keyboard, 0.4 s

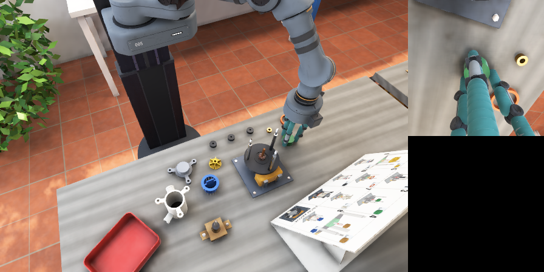R 270 719 497, 0 100 0, -99 0 12, 37. Base. Camera 1581, -3 81 58, 100 4 0

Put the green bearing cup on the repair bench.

> f1 z13
